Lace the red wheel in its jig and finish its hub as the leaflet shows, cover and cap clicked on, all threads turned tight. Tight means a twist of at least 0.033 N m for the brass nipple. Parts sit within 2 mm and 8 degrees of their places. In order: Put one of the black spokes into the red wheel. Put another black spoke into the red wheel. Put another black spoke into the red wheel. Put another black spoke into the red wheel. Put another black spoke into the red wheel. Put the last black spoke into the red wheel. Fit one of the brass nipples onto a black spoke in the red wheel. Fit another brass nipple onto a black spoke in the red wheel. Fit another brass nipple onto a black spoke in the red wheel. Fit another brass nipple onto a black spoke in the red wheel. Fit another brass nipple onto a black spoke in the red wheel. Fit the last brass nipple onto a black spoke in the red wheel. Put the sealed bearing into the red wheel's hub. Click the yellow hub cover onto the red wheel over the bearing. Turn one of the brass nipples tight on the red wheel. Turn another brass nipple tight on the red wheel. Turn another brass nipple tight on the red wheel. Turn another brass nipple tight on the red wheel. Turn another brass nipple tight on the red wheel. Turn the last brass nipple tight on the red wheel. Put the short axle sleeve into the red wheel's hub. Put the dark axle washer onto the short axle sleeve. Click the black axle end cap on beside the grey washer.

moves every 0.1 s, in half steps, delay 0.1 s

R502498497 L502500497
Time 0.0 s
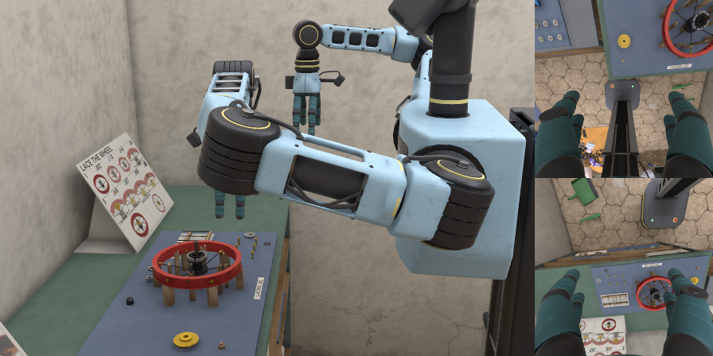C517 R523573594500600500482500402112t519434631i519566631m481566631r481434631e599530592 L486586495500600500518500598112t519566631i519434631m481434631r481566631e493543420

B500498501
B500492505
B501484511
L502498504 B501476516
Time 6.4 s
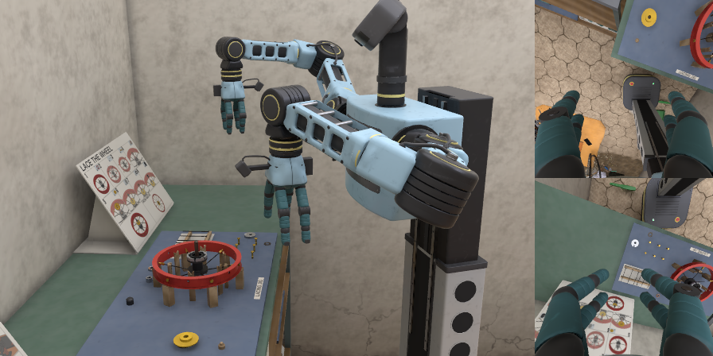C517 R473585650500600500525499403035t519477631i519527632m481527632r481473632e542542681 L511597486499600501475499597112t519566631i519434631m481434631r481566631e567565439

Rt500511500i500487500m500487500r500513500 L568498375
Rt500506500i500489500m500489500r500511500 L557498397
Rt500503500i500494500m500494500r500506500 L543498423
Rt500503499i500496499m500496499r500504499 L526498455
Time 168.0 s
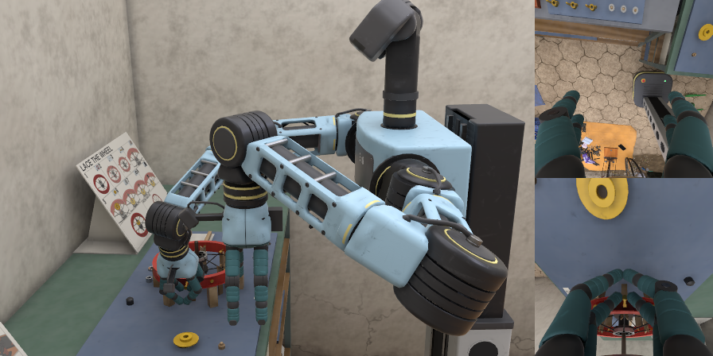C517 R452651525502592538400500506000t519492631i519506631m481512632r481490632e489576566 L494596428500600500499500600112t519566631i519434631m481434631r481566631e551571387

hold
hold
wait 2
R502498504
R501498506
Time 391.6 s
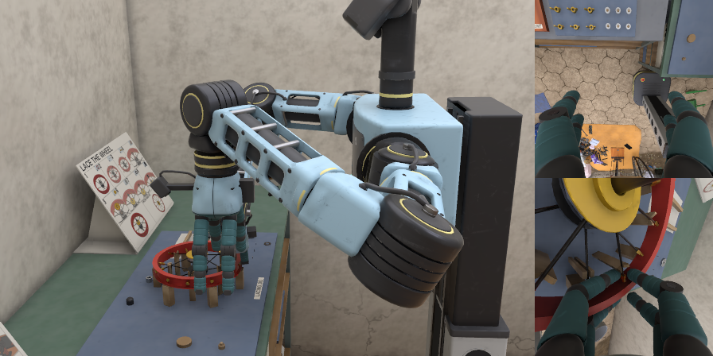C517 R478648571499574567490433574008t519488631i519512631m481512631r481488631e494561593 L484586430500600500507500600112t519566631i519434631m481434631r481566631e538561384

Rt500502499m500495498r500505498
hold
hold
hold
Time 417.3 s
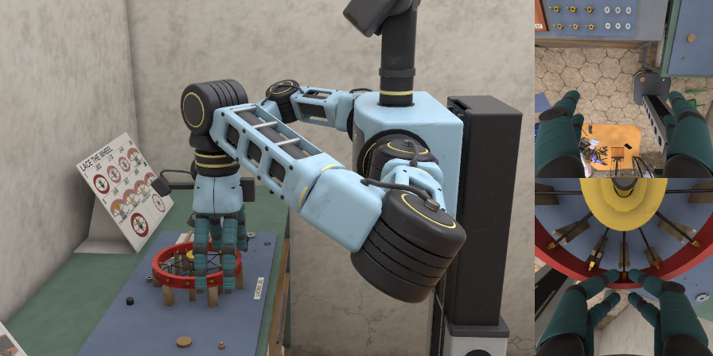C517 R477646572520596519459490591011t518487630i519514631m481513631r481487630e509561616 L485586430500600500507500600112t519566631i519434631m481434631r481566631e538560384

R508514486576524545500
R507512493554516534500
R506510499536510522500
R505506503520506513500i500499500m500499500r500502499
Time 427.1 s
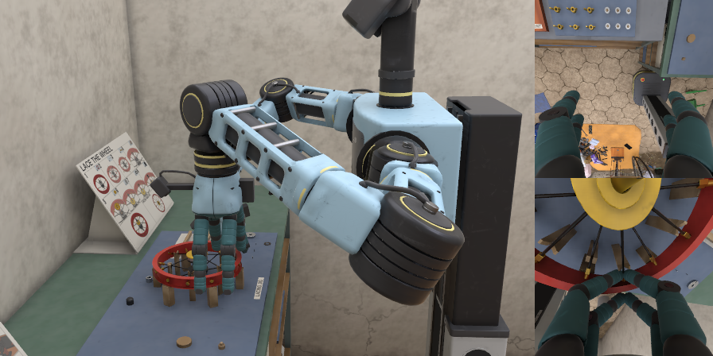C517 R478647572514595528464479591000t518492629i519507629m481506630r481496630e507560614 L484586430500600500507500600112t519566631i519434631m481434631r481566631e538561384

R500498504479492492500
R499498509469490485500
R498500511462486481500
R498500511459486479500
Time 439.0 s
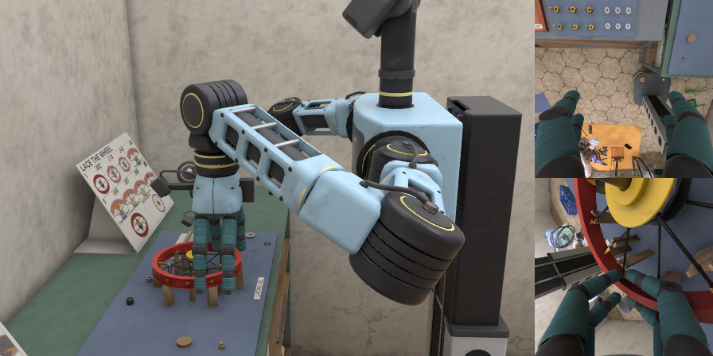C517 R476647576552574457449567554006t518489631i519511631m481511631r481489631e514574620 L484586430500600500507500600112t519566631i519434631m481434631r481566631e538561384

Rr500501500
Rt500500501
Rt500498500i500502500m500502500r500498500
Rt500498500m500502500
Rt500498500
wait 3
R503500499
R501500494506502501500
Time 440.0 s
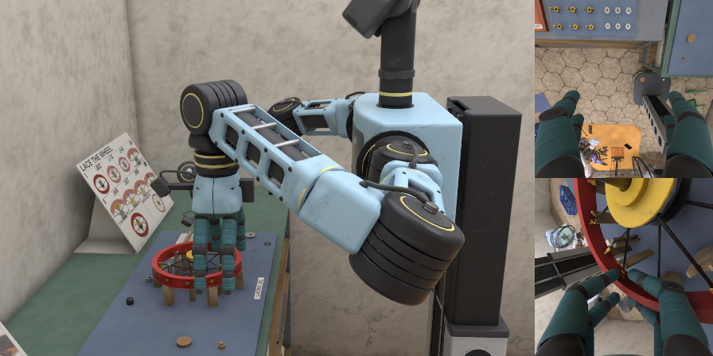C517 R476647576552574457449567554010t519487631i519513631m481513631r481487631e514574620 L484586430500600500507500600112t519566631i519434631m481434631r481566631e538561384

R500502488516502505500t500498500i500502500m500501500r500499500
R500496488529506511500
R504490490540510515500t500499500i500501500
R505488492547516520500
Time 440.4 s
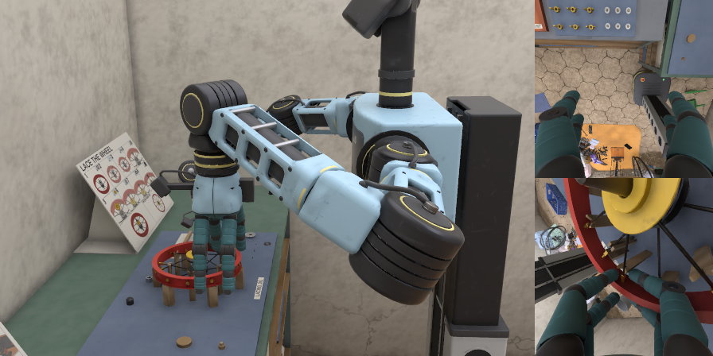C517 R475648575548580465448558562013t519486631i519514631m481514631r481486631e514572620 L484586430500600500507500600112t519566631i519434631m481434631r481566631e538561384

R507490488552518523500m500499500r500501500
R509494489551518524500t500503499i500495498m500494498r500505498
R510498487549516523500
R511502490541514521500r500504499
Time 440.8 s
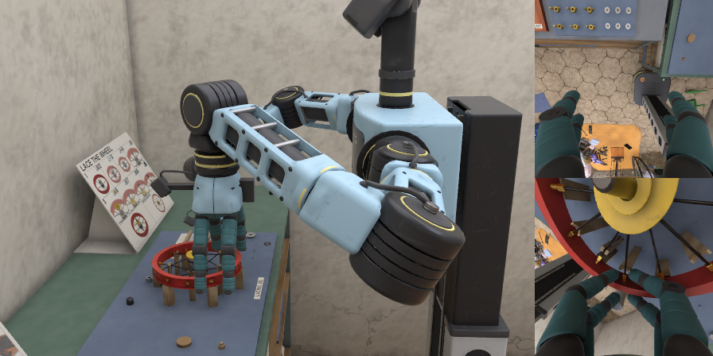C517 R476647573534593487450530581010t519487631i519513630m481512630r481488630e515566622 L484586430500600500507500600112t519566631i519434631m481434631r481566631e538561384

R509506494533512516500t500500501i500500501m500499500r500500501
R509506496520508510500t500501500i500498500m500499500r500501500
R507506497511504505500m500498500r500502500
Rt500502499i500496499
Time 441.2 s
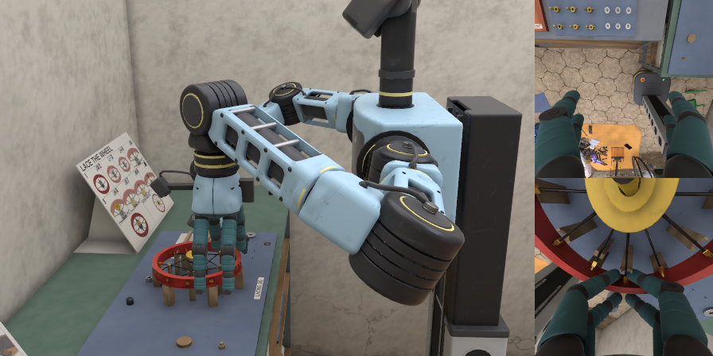C517 R477648573525597503454509588007t519489630i519511630m481509630r481490630e513564620 L484586430500600500507500600112t519566631i519434631m481434631r481566631e538561384

hold
Rm500499500
Rt500501500r500501500
Rm500499500
hold
Rt500501500
Ri500496499m500499500r500501500
hold
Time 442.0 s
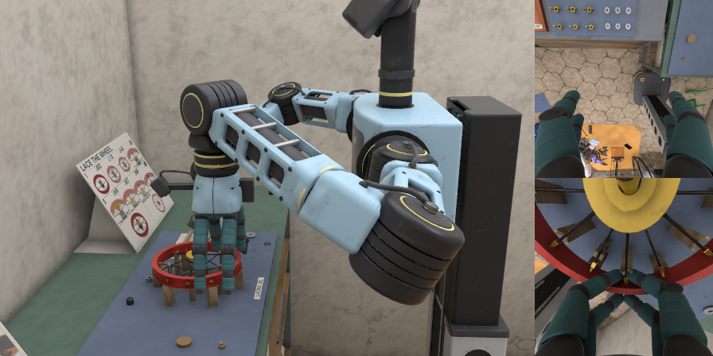C517 R477648573525597504454509588004t519491630i519511630m481507630r481492630e513564620 L484586430500600500507500600112t519566631i519434631m481434631r481566631e538561384

R504498500502500501500m500498499r500502499
Rt500501500i500496499
Rt500498501i500500501m500503501r500497501
hold
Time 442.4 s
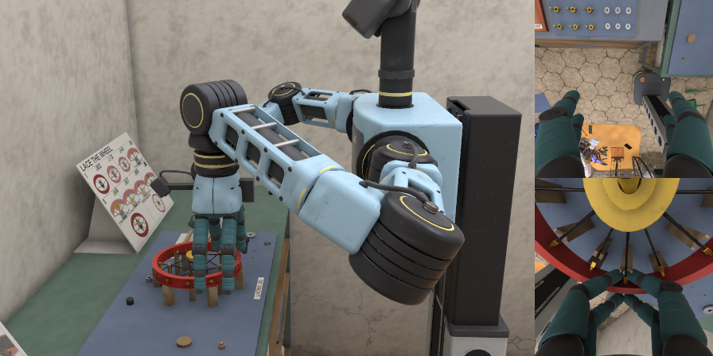C517 R477648573525597504454508588003t519492630i519511631m481507630r481493630e513563620 L484586430500600500507500600112t519566631i519434631m481434631r481566631e538561384

R502500501
Ri500498500m500502501
hold
hold
hold
Ri500498499
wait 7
Ri500498499
hold
hold
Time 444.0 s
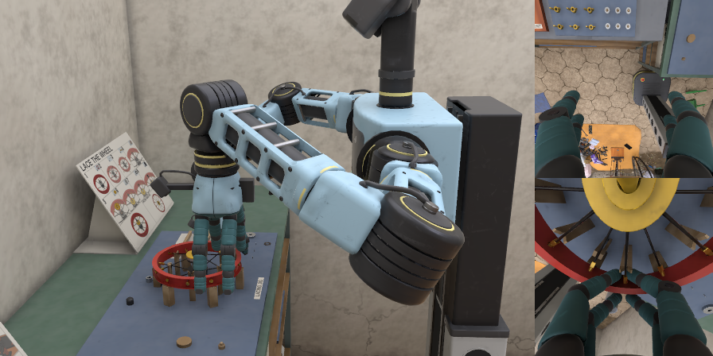C517 R477648573525597504454508588005t518489631i519510631m481510631r481490631e513564620 L484586430500600500507500600112t519566631i519434631m481434631r481566631e538561384

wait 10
Rt500497500i500502499m500503500r500497500
hold
Ri500502499m500503500
Ri500502500
R502498501498500499500
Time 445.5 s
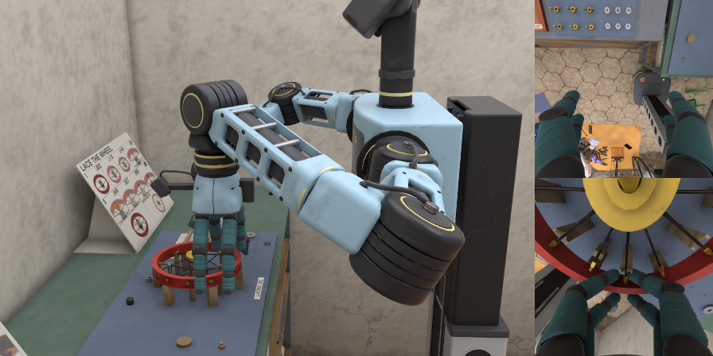C517 R477648573525597504454508588010t519487631i519512630m481513631r481487631e513564620 L484586430500600500507500600112t519566631i519434631m481434631r481566631e538561384

R500496504490498496500i500501501
R497494508483496494500i500501501m500499500
R499494509479494492500t500503499i500496499m500494498r500505498
R500496507479492492500t500501500i500499500m500499500r500501500
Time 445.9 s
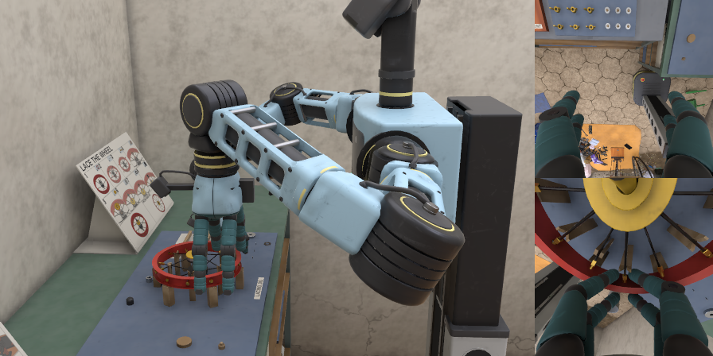C517 R477647573527596499453514587011t518487631i519514631m481513631r481487631e514564621 L484586430500600500507500600112t519566631i519434631m481434631r481566631e538561384

R500498504485494493500t500502500i500496499m500496499r500504499
R501500503t500499501i500501501m500502501r500498501
hold
Ri500501501m500501501r500498501
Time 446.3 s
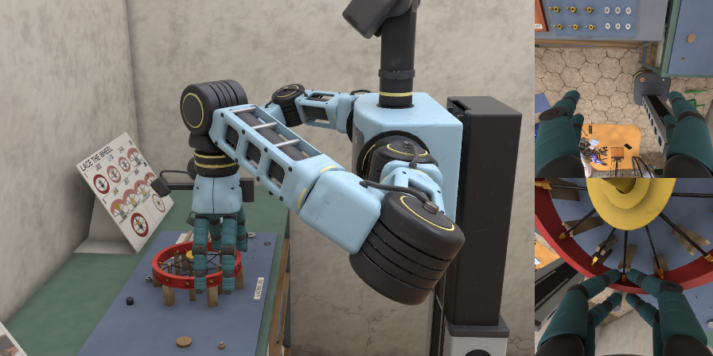C517 R477647574531595492451523584008t518488631i519511631m481511631r481489630e515565622 L484586430500600500507500600112t519566631i519434631m481434631r481566631e538561384

Rt500503499i500495499m500495499r500504499
Rt500502500i500498500m500499500r500502500
Rt500503499i500495498m500495498r500504499
Rt500500501i500501500m500501500r500500501
hold
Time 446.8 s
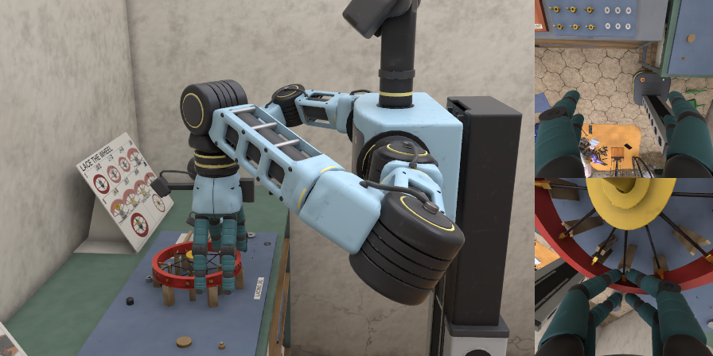C517 R477647574531595492451523584004t518490631i519509631m481508630r481491630e515565622 L484586430500600500507500600112t519566631i519434631m481434631r481566631e538561384

hold
hold
Rt500504500i500499501m500499501r500503500
Rt500506500i500496501m500496501r500506500
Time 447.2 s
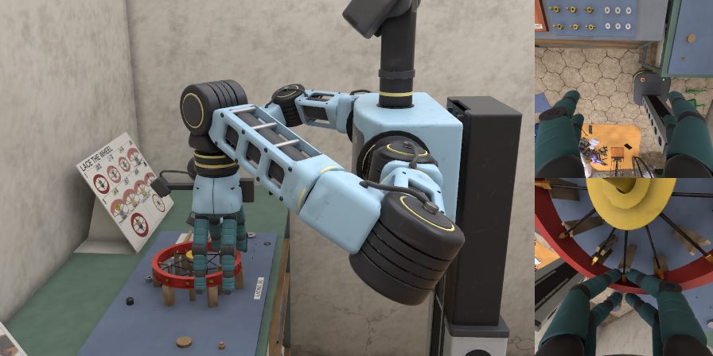C517 R477647574531595492451523584005t518489632i519511631m481510631r481490631e515565622 L484586430500600500507500600112t519566631i519434631m481434631r481566631e538561384

Rt500506499i500495500
R502500501494498499500t500503499i500497499m500498499r500502499e497498498
R500502504485496493500t500509495i500487493m500488494r500511494
R499502506474492489500t500516491i500477486m500479487r500521487
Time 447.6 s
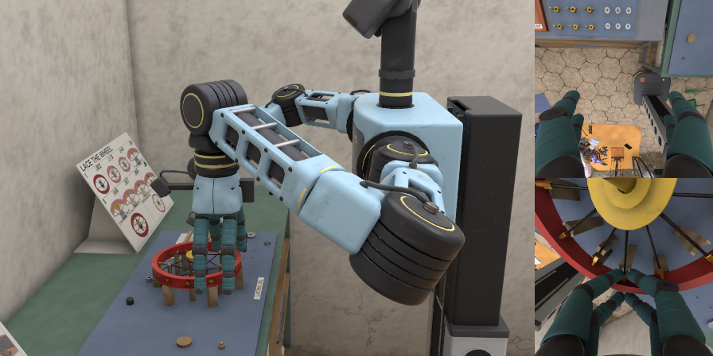C517 R477647574531595491451524584001t518492632i519510632m481508632r481494632e515565622 L484586430500600500507500600112t519566631i519434631m481434631r481566631e538561384

R497504508463488484500t500519489i500471482m500474483r500526483
R497504508455486481500i500472483
R495504508452484482500i500473483
R496504507457486483500
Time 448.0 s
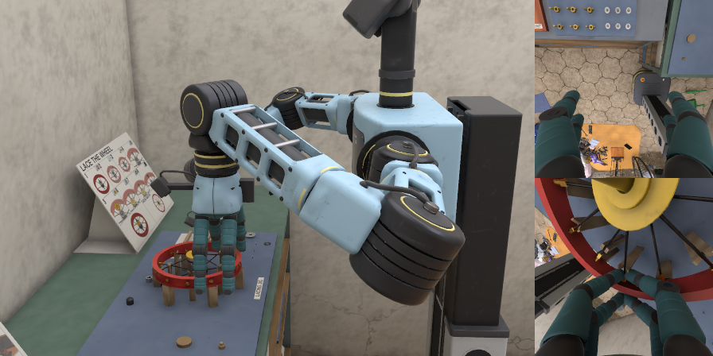C517 R476648574542587473449547572000t519494631i519508631m481505630r481495630e515569622 L484586430500600500507500600112t519566631i519434631m481434631r481566631e538561384

R497504505465490488500
R501502503476494492500
hold
R502498501
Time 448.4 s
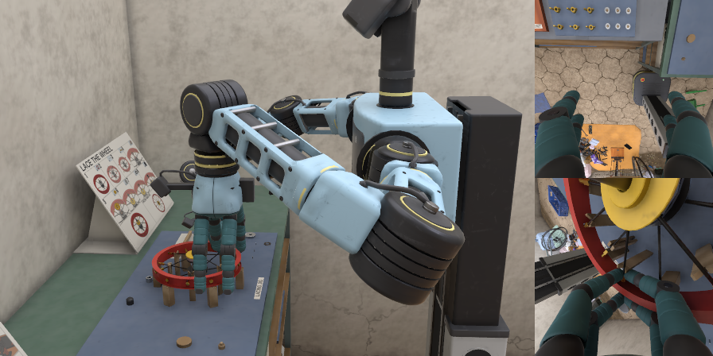C517 R476648575549578460449563559000t519493631i519508630m481505630r481495630e514573621 L484586430500600500507500600112t519566631i519434631m481434631r481566631e538561384

hold
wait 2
Rt500517491i500476486m500478486r500522486
Rt500508497i500489495m500489495r500511495
Rt500499500i500501500m500501500r500499500
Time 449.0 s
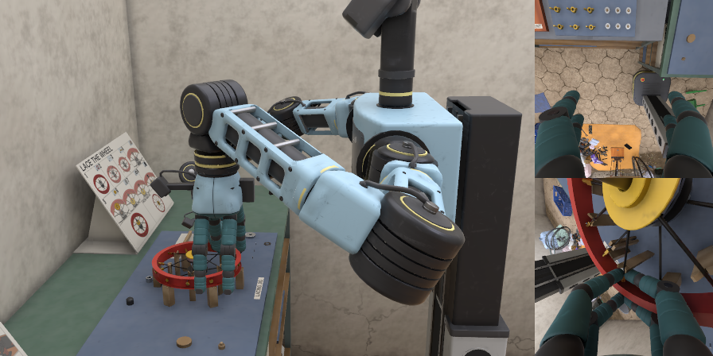C517 R476648575550577459449564558000t519493631i519508630m481505630r481495630e514573621 L484586430500600500507500600112t519566631i519434631m481434631r481566631e538561384

Rt500497500i500503500m500503500r500497500
hold
hold
hold
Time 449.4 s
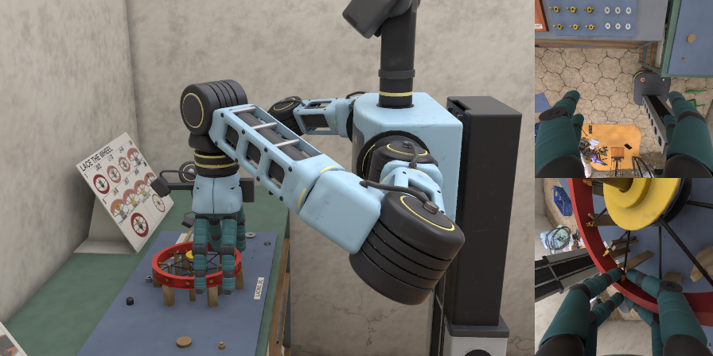C517 R476648575550577459449564557005t519490631i519511631m481508630r481492630e514573621 L484586430500600500507500600112t519566631i519434631m481434631r481566631e538561384

hold
hold
hold
hold
hold
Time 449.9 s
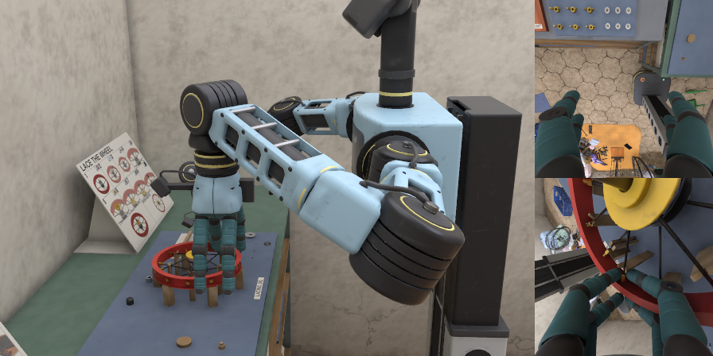C517 R476648575550577459449564557006t519490631i519511631m481508630r481492630e514573621 L484586430500600500507500600112t519566631i519434631m481434631r481566631e538561384

hold
Rt500498500i500502500m500502500r500498500
hold
Rt500498500m500502500r500497500
Ri500500501m500502501r500497501
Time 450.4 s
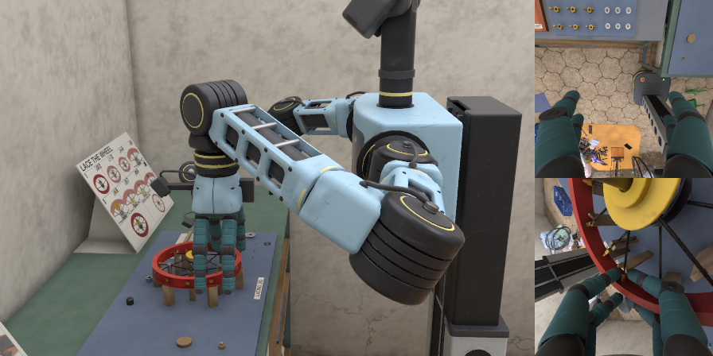C517 R476648575550577459449564557009t519488631i519513631m481510630r481491630e514573621 L484586430500600500507500600112t519566631i519434631m481434631r481566631e538561384

Rm500502501r500497501
Rm500502501
Rt499499500
Rr500499500
Rm500501500
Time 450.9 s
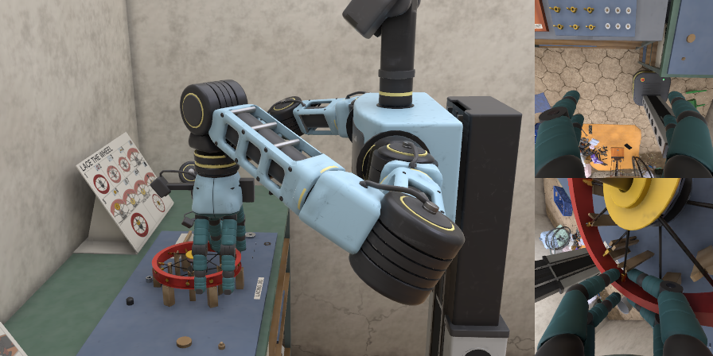C517 R476648575550577459449564557009t519487631i519512632m481512631r481488631e514573621 L484586430500600500507500600112t519566631i519434631m481434631r481566631e538561384

Ri500501500
hold
R499492502t500498500i500502500m500502500r500498500
R493476507
R491452506504502498500
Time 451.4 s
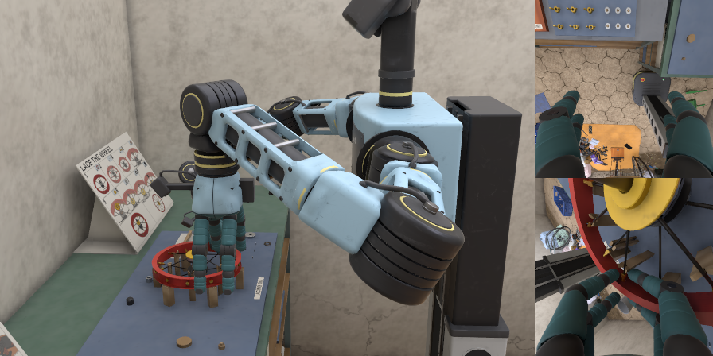C517 R476648575550577459449564557012t518486631i519514632m481513631r481487631e514573621 L484586430500600500507500600112t519566631i519434631m481434631r481566631e538561384

R494426499512508496500
R497426479530524490500e496454500
R499448457553544483500
R500476439571562480500
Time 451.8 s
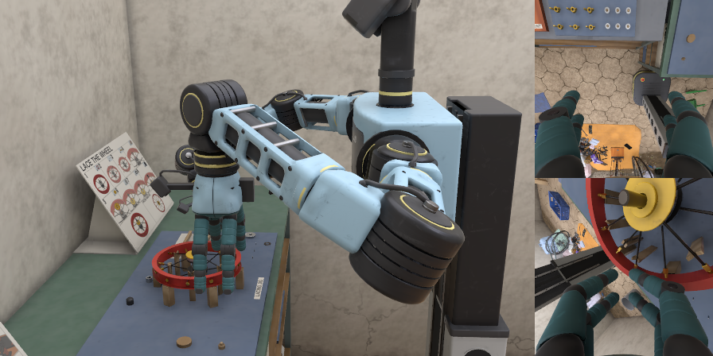C517 R474636573549580465460556572014t518485631i519514632m481514631r481486631e514566621 L484586430500600500507500600112t519566631i519434631m481434631r481566631e538560384

R499492429579572483500
R501496426578580492500
R501496426575584500500
R503496427570588508500e463456449
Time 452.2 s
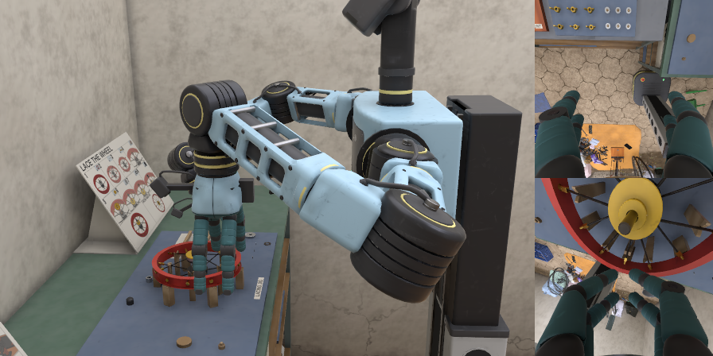C517 R473635561544589484503516599014t518485631i519514632m481514631r481486631e507560614 L484586430500600500507500600112t519566631i519434631m481434631r481566631e538560384

R503496427564592514500e465448443
R502504436553586517500e470458446
R501516449540570515500
R504528467526546511500
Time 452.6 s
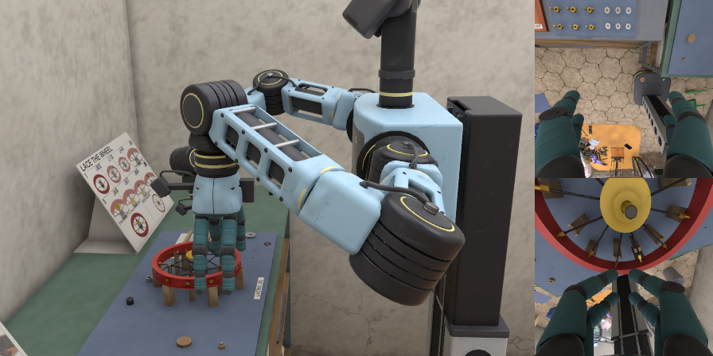C517 R473636549531595497550486585014t518485631i519514632m481514631r481486631e501553605 L484586430500600500507500600112t519566631i519434631m481434631r481566631e538561384

R505532484513524506500
R506532494
R506532501
R505526503
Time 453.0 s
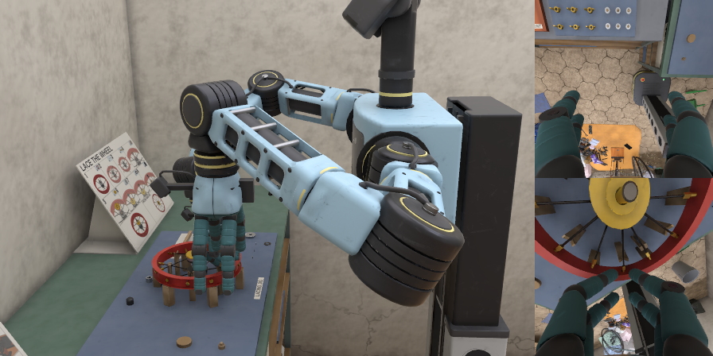C517 R473641547529596499559482579014t518485631i519514632m481514631r481486631e499554602 L484586430500600500507500600112t519566631i519434631m481434631r481566631e538561384

R505514503499500502500
hold
R502500501
hold
